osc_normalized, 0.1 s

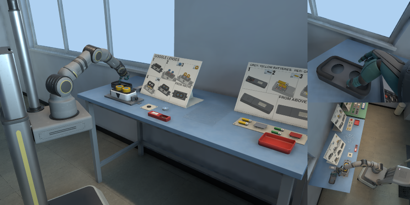R 582 407 65, -8 53 -84, 96 26 7, 42, tips 12 2 105, 12 77 105, 5 37 63. Base. Camera -140 -1248 586, 48 80 -37, 85 -52 -2

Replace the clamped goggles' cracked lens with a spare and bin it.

[0.000, 0.000, 0.000, 0.000, 0.000, 0.000, -1.00, -0.003, -0.065, -0.031, 0.013, 0.060, -0.030, -0.004, 0.163, 0.077, 0.000, 0.000, 0.000]
